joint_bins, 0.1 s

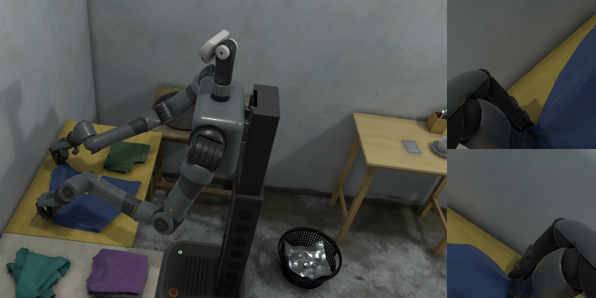R joints 36 16 -43 71 2 -61 57, 687 -74 68, 8 -1 -100, 99 -8 8, 0, tips 16 37 124, 24 51 125, 6 51 125, -13 48 121. L joints 15 14 -19 87 4 -57 21, 635 185 46, 8 -1 -100, -99 8 -8, 0, tips 16 -35 124, 24 -52 125, 6 -52 125, -13 -47 121. Torso joints 712. Base. Camera 63 1248 1384, -3 -76 -65, -99 -6 12

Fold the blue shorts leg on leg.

123 131 129 140 124 123 129 0 128 128 128 128 128 128 128 128 128 128 128 128 124 129 128 135 126 128 128 0 128 128 128 128 128 128 128 128 128 128 128 128 128 128 128 128
